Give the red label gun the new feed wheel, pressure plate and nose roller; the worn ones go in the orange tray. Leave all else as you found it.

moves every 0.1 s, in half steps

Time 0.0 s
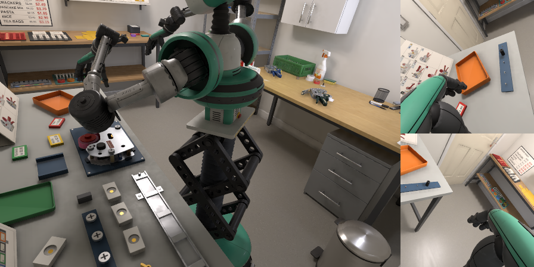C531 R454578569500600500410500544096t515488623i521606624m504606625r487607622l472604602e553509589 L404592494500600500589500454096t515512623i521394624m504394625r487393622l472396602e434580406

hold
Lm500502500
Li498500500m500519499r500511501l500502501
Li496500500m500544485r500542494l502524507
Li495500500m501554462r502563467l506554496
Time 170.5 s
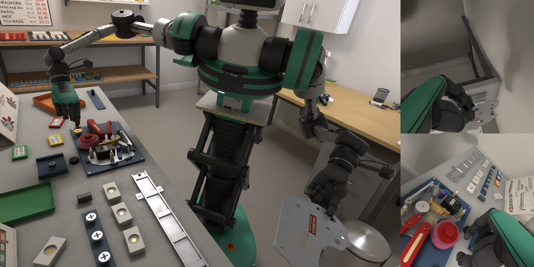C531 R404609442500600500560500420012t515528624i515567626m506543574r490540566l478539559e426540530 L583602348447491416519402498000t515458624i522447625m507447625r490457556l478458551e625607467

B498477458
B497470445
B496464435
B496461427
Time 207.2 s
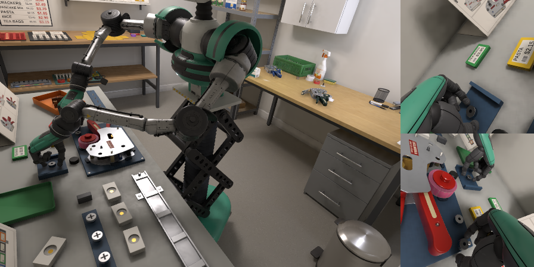C531 R392629466500600500482500402016t515525624i515569625m506544574r490540566l479539560e403545568 L395632409501600500599499512016t515475625i515431625m506456574r490460566l478461559e502588414

Ri500495500 L502496500t500494500
Rt500505500i501494500 L502492500t500495500i500505500
Rt500502499i500497499 L502488500t500499500
Rt501507498i501493498m500500498r500500498l500500498 L500480500t500495499i501505499m500500499r500500499
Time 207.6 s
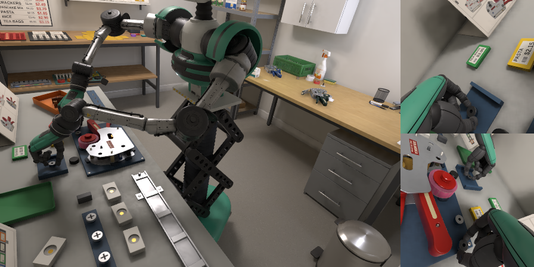C531 R393629466499600501482500402008t515530625i515563626m506544574r490540566l479539560e403545567 L395631409500600500599500512008t515470625i515436626m506456574r490460566l478461559e503587413

R502496500t501512496i502488496m500500497r500500497 L500466500500502500500t500490497i501510497m500500497r500500497l501500497
R502492500t501514496i502487496m500500497l501500497 L500448500500504500500t501492498i501507498
R500488500m500500497r500500497 L502428500500506500500t501492498i501508498m500500497r500500497e497474479
R500480500m500500497r500500497l501501497 L512416504500510500500m500500497r500500497l501500498
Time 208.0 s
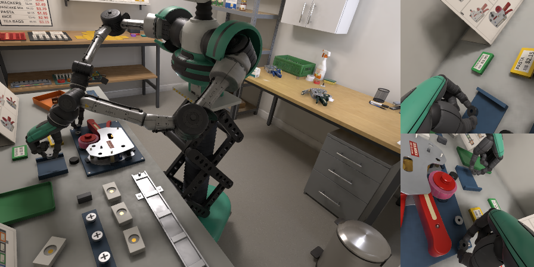C531 R393627466499600500482500402006t515532624i515562625m507544571r490540563l479539557e403545568 L395621409500600500599500510006t515468624i516437625m506456571r490460563l479461557e502585411

R500458500500504500500m500500497r500500497 L541426508500514500500t501491498m500500497r500500497l501499498
R504436499500508500500m500500497r500500497l500500498 L572448515500516500500t501490497i501509497m500500497r500500497l500500498
R525422494498514498500m500500497r500500497l500500498 L598474519500516498500t501488497i501511497m500500497r500500497l500500498
R551424488500516498500 L608492523500516498500t501487496i502512496m500500497l500500498
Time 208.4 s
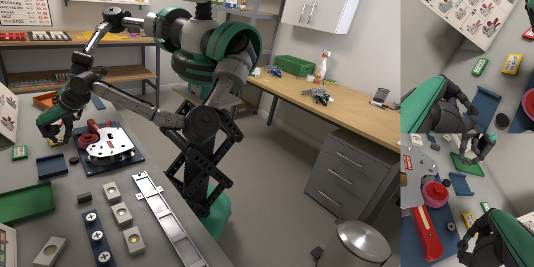C531 R394616466500600500477500403006t515532624i515562625m507544567r491540559l479540554e404542571 L407610412500600499600500500006t515468624i515438625m506456567r490460559l479460554e512584404

R579450484500516500500m500500497r499501498l500501498e499480494 L610502523502516498500t501486496i502513496m500500497r500499498l500499498
R598480481500514500500e494488473 L610504523502514498500m500500497
R608500481502514498500e492500460 L608506523502514498500m500499498r500499498l500499499e604494482
R610502481502516498500m500501498r500501499l500501499e490510448 L602512522500514498500
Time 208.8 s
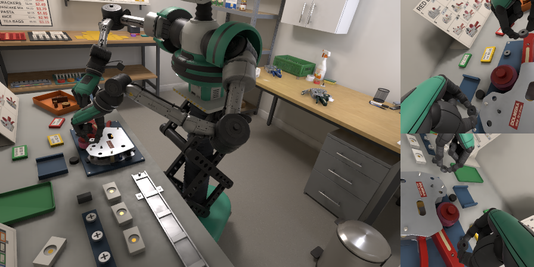C531 R409610463499600500468500405006t515532624i515562625m507544564r490541557l479541552e403540567 L427610416500600499600500491005t515467624i515438625m506456564r490459558l479459552e533586400

R611498479500516500500e489506440 L572524515500514498500
R606506482500514500500 L545544511500512498500m500500499r499498499l500499499
R579520486500512500500i502487496r500501499 L518534503
R550532490500510500500 L504514499502502498500
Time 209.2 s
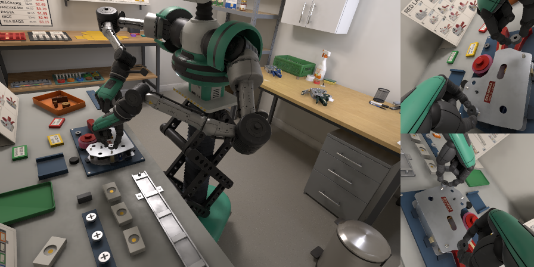C531 R432611459500600500457500410007t515532624i515562625m507545562r490542556l478542551e401542554 L440616418500600499598500482006t515467624i515438625m506455563r490457556l478458551e544584399

R523526496500506500500
hold
L502498502
hold
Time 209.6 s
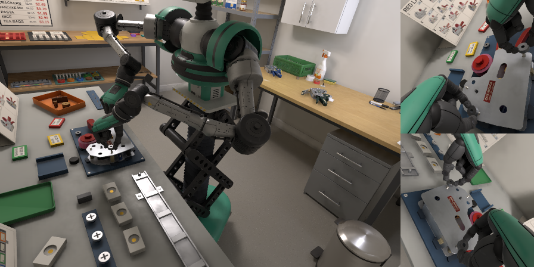C531 R435615458500600500455500411007t515532624i515562625m507545562r490542556l478542551e401545551 L440616418501600500598499482006t515467624i515438625m506455562r490457556l478458551e544584399

R500502500 L500500500498500500500
R500506498501502506500 L498504502492500499500
R500508498502500510500 L495508503486496498500
R500508498501486508500 L498508502488484498500
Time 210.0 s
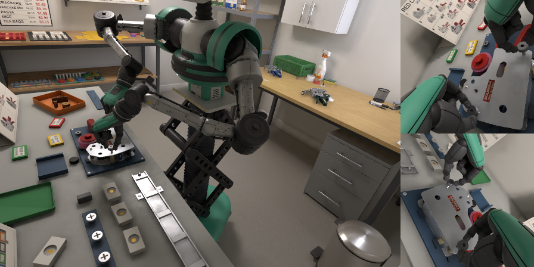C531 R435616458496600500454499411007t515532624i515562625m507545562r490542556l478542551e401545549 L440617418501600495599498483006t515467624i515438625m506455562r490457556l478458551e543585399

R500508498499470504500 L500508500496470499500
R498508500498462502500e500488524 L502506500500462500500
R498506502498464500500 L502506502500462500500
R500506502500476498500 L500506500498476500500
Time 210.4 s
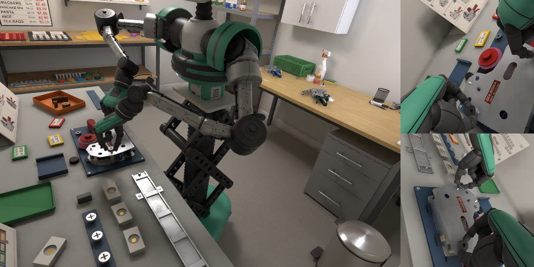C531 R435617457494600499476497403007t515532624i515562625m507545562r490542556l478542551e401543552 L440618418503600494600497506006t515467624i515438625m506455562r490457556l478458551e543587401

R500506500 L500508500
R500504500500498500500 L500504498
R500502500500502500500 L500504500500502500500t502491497i501508498
R500500500500516500500 L500502500500516500500t502489496i502510497
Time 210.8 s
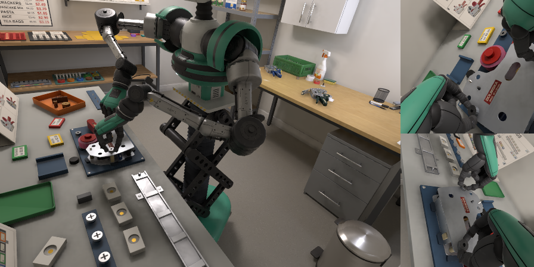C531 R435618457494600499480498402007t515532624i515562625m507545562r490542556l478542551e401543553 L440619418503600494599497510006t515468624i515438625m506455562r490457556l478458551e542588402

R500502500500530500500 L498502500500530500500t502488496i502511497
R500502500500538500500 L498502500500538500500t502486496i502513496
R502502500500540500500 L498502500500540500500t501486496
R500502502500540502500e504512462 L500502502500540498500
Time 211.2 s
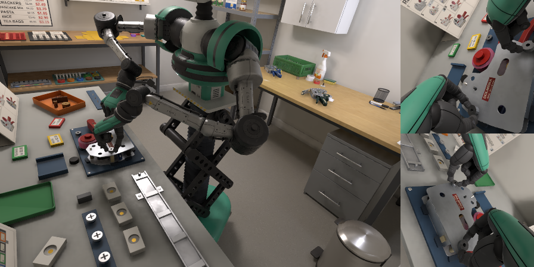C531 R435618457495600500457498410007t514532624i515562625m507545562r490542556l478542551e401547549 L440620418502600492599497486005t516468624i515438625m506455562r490457556l478458551e543585400

R500502502502540502500 L500502502502540498500
R500502502502540500500 L500502502502540500500
R500502502502538500500 L500502502500538500500
R500502502500524500500 L500502502500526500500
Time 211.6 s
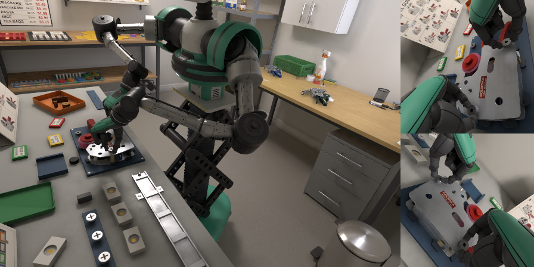C531 R435618457495600502434498425007t515532624i515562625m507545562r490542556l478542551e402549542 L439620418500600493592497460005t516467624i515438625m506455562r490457556l478458551e542583398

R500502502500510500500
R500502502 L500500502
hold
Rt502509497i502490497 L500502502t500490497i501509497
Rt501503499i501497499 Lt500496499i500503499
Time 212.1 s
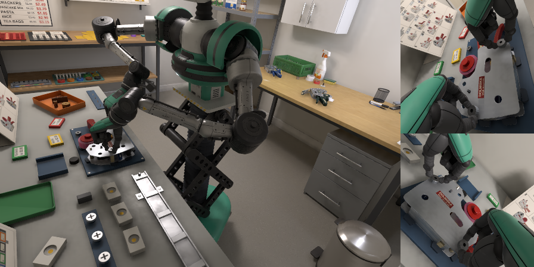C531 R435618457495600502431498428007t515532624i516562625m507545562r490542556l478542551e402550541 L439620418499600493590497456006t516468624i515438625m506455562r490457556l478458551e542583398

Rt500499500i500501500 Lt500501500i500499500
Rt500499500 L500502502t500501500i500499500
Rt500498500i500501500 Lt500501500i500498500
Rt500497500i500502500 Lt500502500i500498500
Rt500494500i500505500m500499502r500499501l500499501 Lt500506500i500495500m500500502r500501501l500501501
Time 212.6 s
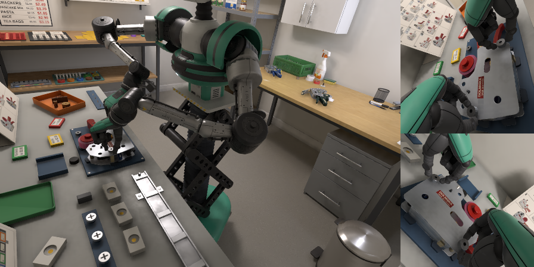C531 R435619458495600502431498428011t515529624i516565625m507545562r490542556l478542551e402550541 L439620419500600493590497456010t516471624i515436625m506455562r490457556l478458551e542583398

Rt500494501i499506500m500499505r500497503l500500503 Lt500508500i500494500r500501502
Rt500495501m500499506r500499506l500499503 Lt500506500i500495500m500502507r500502506l501502505
Rm499500506r500499505l501498506 Lm500502508r500501504l501501503
Rm499500506 Lm500501507l501501506
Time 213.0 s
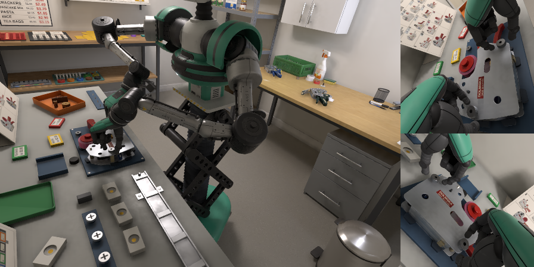C531 R435619458495600502431498428019t515523625i515571625m507544568r490540561l478541554e402550541 L439620419499600493590497456019t515478624i515430625m506457568r490459560l478460554e542583398

Rm500500505r500500502l500500503 Li500499500m500499505r500500502
R502500500500498500500r500500502l500500502 L502500500500498500500m500500502l500501504
R505500507500484498500r500500502 L506500499502490500500m500499501r500500502
R508498513499470494500r500500502 L512498498504484501500r500500502
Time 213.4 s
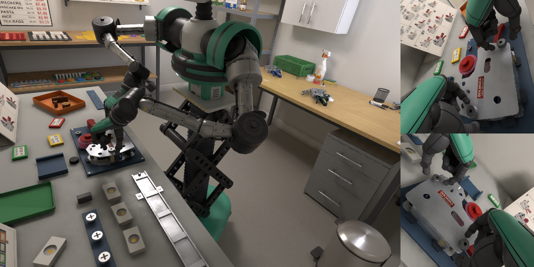C531 R436619458495600502434498425020t515523625i515572625m507544574r490540564l478539559e402550542 L440620419500600493591498458020t515478624i515428625m506457574r490459563l478461559e542583398

R511498518499462492500r500500502e494482552 L516498499506480501500m500499501r500500502
R511498520499464492500 L518500501506478501500r500500502
R506498523499476494500 L518502501506478501500
R500500526 L518500501506480501500i500502500
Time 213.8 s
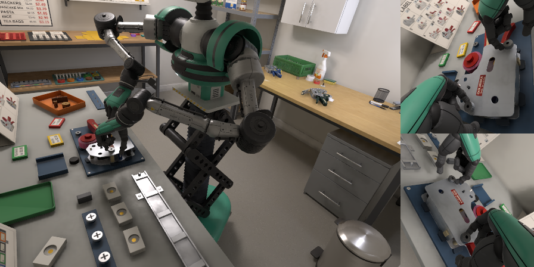C531 R437618461499600500453500412024t515523625i514579626m507544574r490540566l479539559e401547552 L443620418500600498596500472022t515478624i515425626m506456574r490459565l478461560e548582399

R500500528i502490499 L521500505504486499500i500505500
R504500527i502487499 L527500510
R509500522i503485499 L528502513i501511499
R514500512i502487499 L529502509i502515499
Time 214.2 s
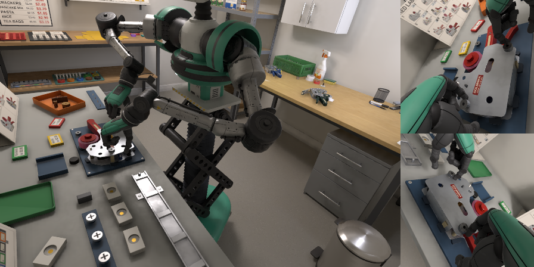C531 R436619466500600500453500412020t515523625i515572625m507544574r490540566l479539559e401547557 L446620421500600500598500478026t515478624i514418626m506456574r490459566l478461560e552581399

R516500501i502492499 L524502500i501518498
R516500490i499502500 L516502490i501515498
R513500482i499506501 L504500488i500501499
R509500479 L494500487500500500500i499495501
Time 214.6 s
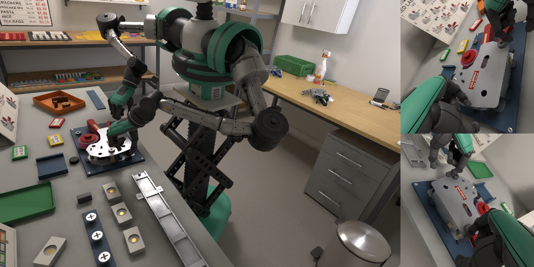C531 R440618465500600501453500412016t515523625i516564624m507544574r490540566l479539559e401548555 L450620420500600500598500478017t515478624i516436624m507456574r490459566l478461560e555579398

R506502475i499509501 L486498484i499493501
R505502470i499512502e499498467 L480500483
R498502471i499513502 L477500480i499494501
R490502476i498514502 L473500482i498490502
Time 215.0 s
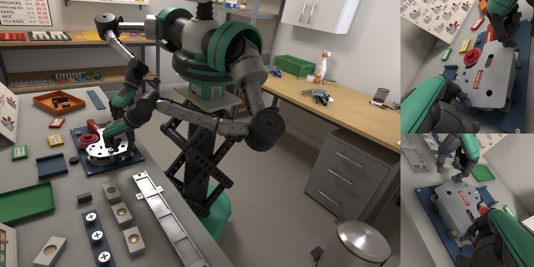C531 R442618461500600500454500411018t515523625i516567625m507544574r490540566l479539559e401548549 L448620417500600499597500478015t516478624i517439623m507456574r490459566l478461560e552581398

R484502485i498511501 L472500487i497486502
R484500498i499503500 L474502498i497482503
R486500510i500496499 L482504509i497480503
R487498520i501494499 L493504517i499484501
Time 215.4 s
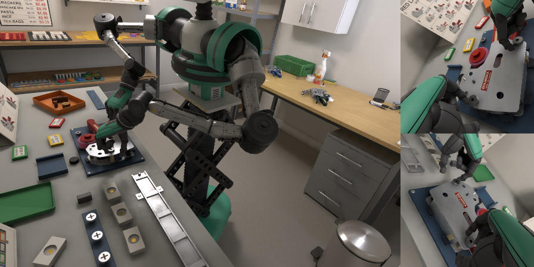C531 R439619459500600501453501412023t515523625i514576626m507544574r490540566l479539559e401548549 L443620415500600500598500478023t516478624i514424626m507456574r490459566l478461560e548582398

R490498525 L505500517i500498500
R492500527i500492500 L514498516i501506499
R497500530i500488499 L520498517i501508500
R501500531i501485499 L521498520i501508499
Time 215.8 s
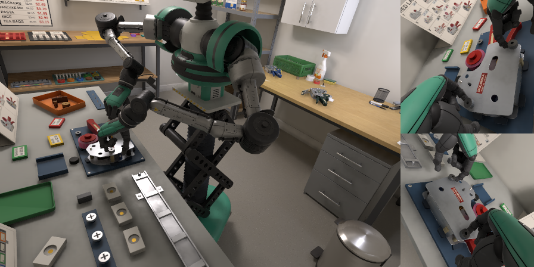C531 R436619463500600500453500412025t515523625i513582626m507544574r490540566l479539559e401547555 L444620418500600499598500478025t516478624i513419626m507456574r490459566l478461560e550582399

R508500524i502483498 L525500518i502512499
R514500514i502485498 L528500513i503515499
R516498501 L526500500i502517498
R516500490i500503501 L518502491i501515498
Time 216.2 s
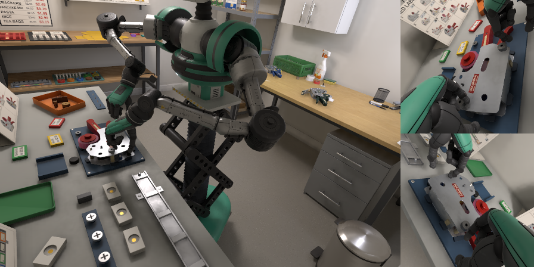C531 R437619467500600500453500412017t515523625i515565624m507544574r490540566l479539559e401548557 L448620421500600499597500478022t516478624i516427626m506456574r490459566l478461560e554580399

R513500482i500507501e498496473 L504500488i500501500
R510502477 L492500487i499495501
R506500475i499508501 L484498483
R504500472i499511502 L482500483
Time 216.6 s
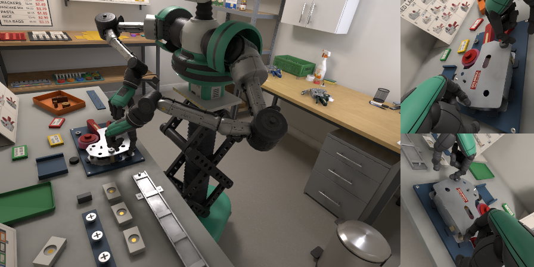C531 R441619463500600500453500412016t515523625i516563624m507544574r490540566l479539559e401548551 L449620419500600499597500478018t516478624i516434625m506456574r490459566l478461560e554580398

R498500471i498513502 L477500480i499494501
R492502474i498514502 L473502482i498490502
R486502486i498513502 L472502487i497486502
R484502499i499504500 L474502498i497482503
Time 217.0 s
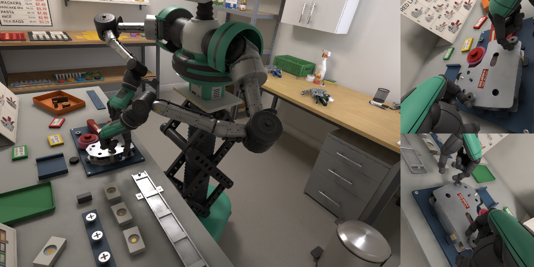C531 R441619459500600501454501411023t515523625i514577626m507544574r490540566l479539559e401548548 L445620415500600499598500478015t516478624i516440623m506456574r490459566l478461560e550581398

R484500512i500496500 L482502509i497480503
R487500520i501494499 L493502517i498483502
R490498525i501494500 L505500517i500496500
R492500527i500492499 L514500516i501506499
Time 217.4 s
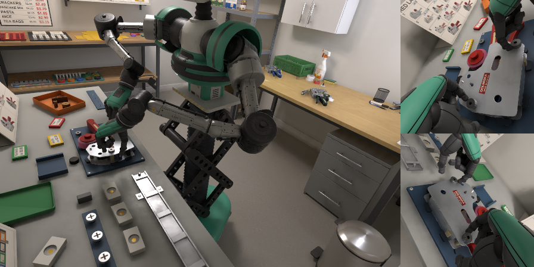C531 R437619461500600500453500412025t515523625i515581626m507544574r490540566l479539559e401548552 L443620417500600499598500478025t516478624i514420626m507456574r490459566l478461560e548582399

R495500530i500488499 L518500517i501508499
R502500529i501485498 L522498518i501508499
R508500524i502483498 L525498518i502511499
R516498515i502486498e499494504 L528500513i503515499
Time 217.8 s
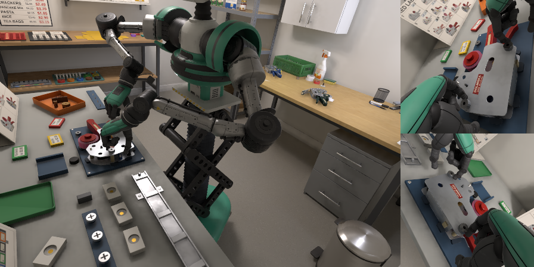C531 R436619466500600500453500412020t515523625i514571625m507544574r490540566l479539559e401548558 L446620420500600499598500478026t516478624i514417626m506456574r490459566l478461560e552581399

R518498501i502493499 L526500502i502518499
R516500488i500503501 L518500491i501516498
R511500480i499506501 L504500486i500502500
R510500477i499506501 L494500485i499495501
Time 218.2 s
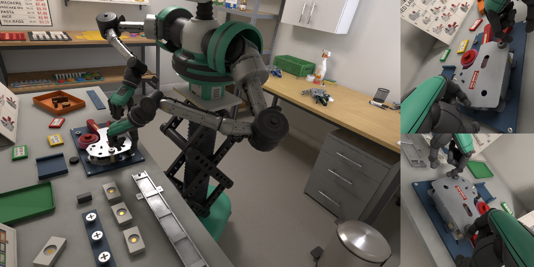C531 R440619465500600501453500412016t515523625i516564624m507544574r490540566l479539559e401547554 L450620420500600499598500478018t516478624i516435625m506456574r490459566l478461560e555579398

R506500475i499508501 L486500484i499494501
R504500472i499511502 L480500483
R498502473i499513502 L477500480i499494500
R492502476i499514502 L472500483i498490501
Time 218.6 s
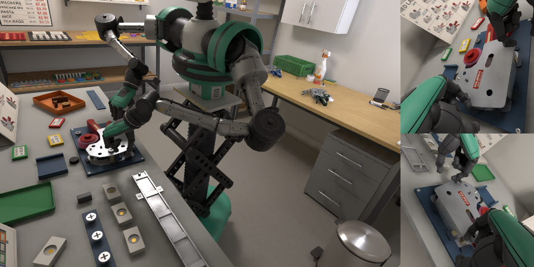C531 R442618461500600500454500411017t515523625i516565624m507544574r490540566l479539559e401548549 L448620417500600499597500478016t516478624i517438624m506456574r490459566l478461560e552580398

R486502488i498513501 L471500489i497486502
R484500498i499504500 L474502498i497483503
R484500510i500496500 L482502509i497480503
R487500516i501494500 L492502515i499484502
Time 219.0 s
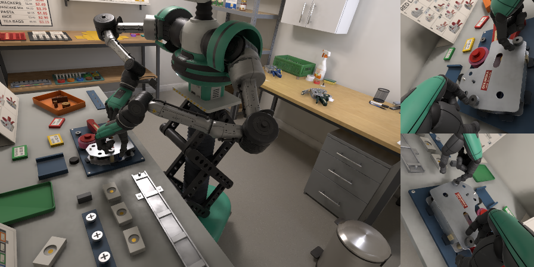C531 R439619459500600501453501412023t515523625i514577626m507544574r490540566l479539559e401548549 L443620415500600500598500478022t516478624i514425626m507456574r490459566l478461560e548582399

R494500515 L498498510i500498500
Ri500493499 Li501506500
Ri500490499 Li501508499
Ri500489499
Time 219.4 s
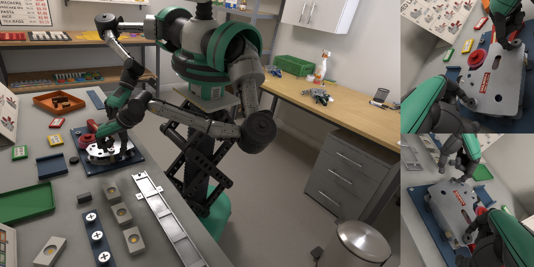C531 R438619460500600500454500411024t515523625i515578626m507544574r490540566l479539559e401548552 L443620416500600499598500478023t516478624i514425626m507456574r490459566l478461560e548583399

Ri500488498 Li501504500
Ri500487498 Li501504500
Ri500486498 L503498505i500504500
Ri500485498 Li500505499
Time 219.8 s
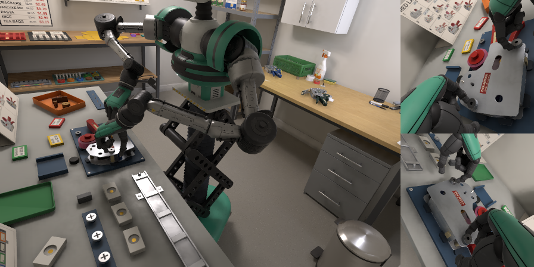C531 R437619460500600500454500411023t515523625i515577626m507544574r490540566l479539559e401548551 L443620416500600499598500478022t516478624i515426626m507456574r490459566l478461560e548583399

Ri501484497
Ri501484497 Li501505499
Ri502483497 Li501506499
Ri502482497
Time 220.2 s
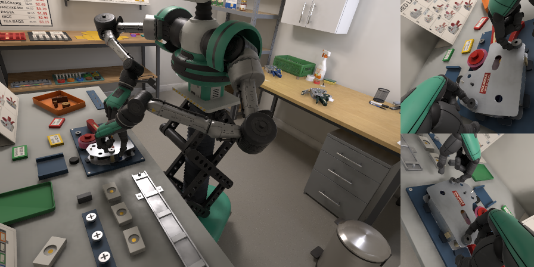C531 R437619460500600500454500411022t515523625i514576626m507544574r490540566l479539559e401548551 L443620416500600499598500478022t516478624i515427625m507456574r490459566l478461560e548583399

Ri502482496 L503498505
Ri502481496 L507498509i501506499
R505500509i502481496 L514498516
Ri502480496 L514498516i501507499
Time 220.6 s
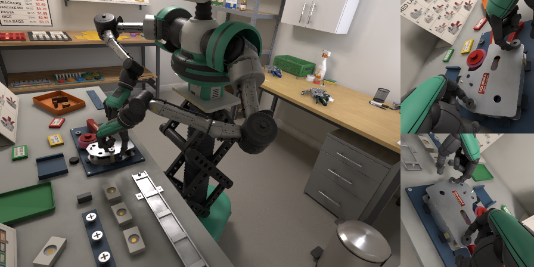C531 R437619460500600500453500411021t515522625i515574625m507544574r490540566l479539559e401548551 L443620417500600499598500478023t516478624i514425625m507456574r490459566l478461560e549582399

hold
Ri502481496 Li502511499
Ri502480496 Li502512499
Ri502480495 Li503513499
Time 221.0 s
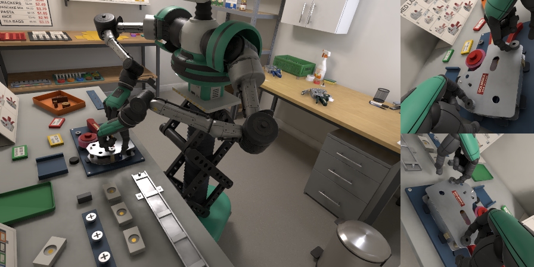C531 R437619460500600500453500412021t515523625i515573626m507544574r490540566l479539559e401548551 L444620418499600499598500478023t516478624i514424626m507456574r490459566l478461560e549582399

R503500519 L514502512i503514498
R502500529 L524502518i503514498
R502500537e500492528 L531502521i503515498
R509500536i503481495 L534504517i503518497
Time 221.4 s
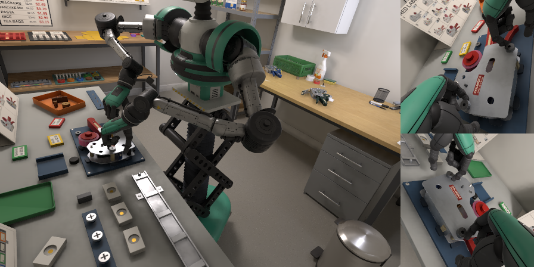C531 R436619465500600500453500412015t515523625i516560623m507544574r490540566l479539559e401547555 L446620421500600500598500478023t516478624i516424626m506456574r490459566l478461560e552581399

R515498523 L530504505i502521497
R511498508i499507503 L520500491i500513497
R509500497i498516505 L506502489i499494501
R509502493i498515504 L494502487i498488502
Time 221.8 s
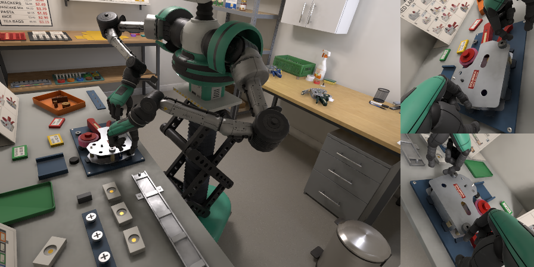C531 R438619466500600501453500412017t515523625i515564625m507544574r490540566l479539559e401547557 L450620420500600499598500478016t516478624i516437624m506456574r490459566l478461560e555580398

R510500487 L486498486
R513500480i500508501 L482498485i499493501
R511500471i500508501 L478498482
R507502467i500510501 L475498480i498491502
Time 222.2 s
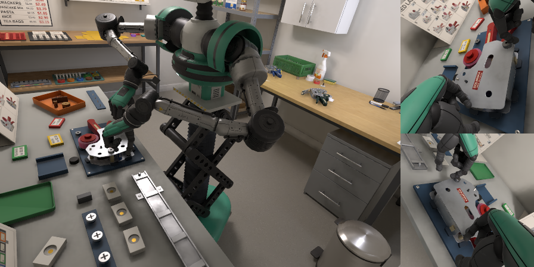C531 R441618463500600500453500412016t515523625i516564624m507544574r490540566l479539559e401548552 L447620418500600499597500478015t516478624i517439623m506456574r490459566l478461560e552581398

R499502469i499512501 L472500483i497487502
R492502474i499514502 L473502492i497483503
R486502488i499511501 L478502501i496478503
R486502498i499501500 L486500514i496475503
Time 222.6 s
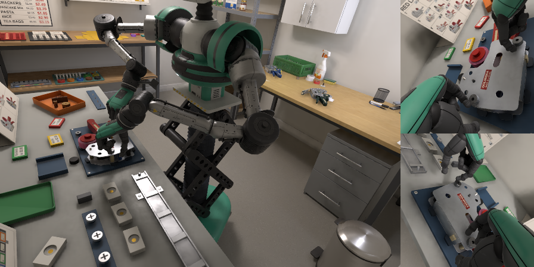C531 R440619458500600501453501412023t515523625i515577626m507544574r490540566l479539559e401548548 L443620415500600499598500478020t516478624i514430625m507456574r490459566l478461560e549582398

R486500510i500496500 L498502524i498479502
R489498519i500494500 L511500522i500496500
R490498523e500490526 L520500517i502508500
R490500527i500493499 L522500514i502511500
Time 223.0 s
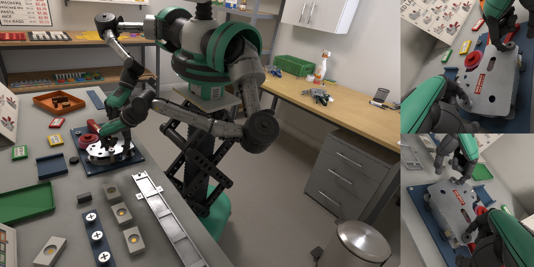C531 R437619461500600500453500411025t515523625i515581626m507544574r490540566l479539559e401548552 L445620419500600499598500478026t516478624i514417626m506456574r490459566l478461560e550582399

R493500529i500489499 L522500514i502511499
R499500530i501486498 L524500512i502515499
R508500526i502484498 L523500506i501518498
R514500514i502487498 L521500495i500516498
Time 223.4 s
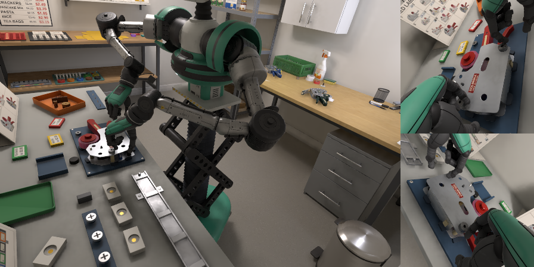C531 R437619467500600500453500412018t515523625i515567624m507544574r490540566l479539559e401547557 L449620421500600499598500478019t516478624i516432625m506456574r490459566l478461560e554580399

R512500500i500497500 L510500489i500505499
R511500492i499504501 L496500485i500497501
R510500485i499506501 L486500484i499495501
R511500480 L482498483i499496501
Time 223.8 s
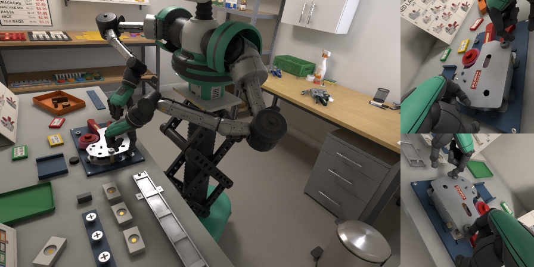C531 R439619465500600501453500412017t515523625i515564624m507544574r490540566l479539559e401548555 L449620419500600500597500478018t516478624i516435625m507456574r490459566l478461560e554580398

R512500474i500508501 L478498482i499495501
R507502467i500510502 L475500482i498491501
R499502467i499512502 L472502485i498487502
R490502474i499513502 L473502490i497483502
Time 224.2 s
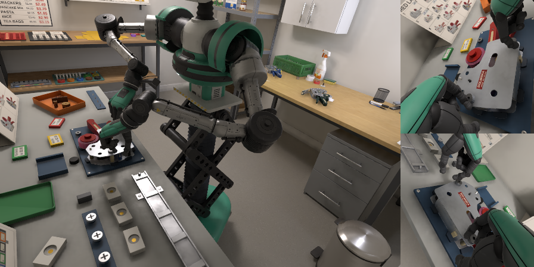C531 R441619460500600501453500412020t515523625i515572626m507544574r490540566l479539559e401549549 L445620416500600499598500478013t516478624i517443622m507456574r490459566l478461560e550581399

R486502488i499509501 L478502501i497478503
R486500500i500501500 L486500514i497475503
R488498510i500496500 L498502524i498480502
R489498517i500494499e499490516 L509500520i500497501
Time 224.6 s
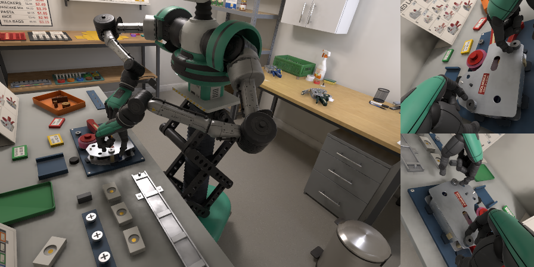C531 R438619460500600500453500412023t515523625i515576626m507544574r490540566l479539559e401548549 L443620418500600499598500478026t516478624i513417626m506456574r490459566l478461560e548583399

R494498513 L512500512i501508500
Ri500493499 Li501511500
Ri500490499 Li501510499
Ri500489499 Li501512499
